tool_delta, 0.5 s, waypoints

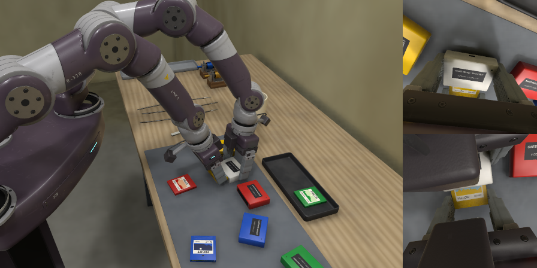R 38 625 709, 31 93 17, 47 0 -88, 56. L 97 631 741, -12 99 -6, 47 0 -88, 78. Base. Camera 651, 0 57 82, 100 0 0

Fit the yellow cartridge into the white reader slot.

R506500502500502500490 L494499501500498500490 B500500500
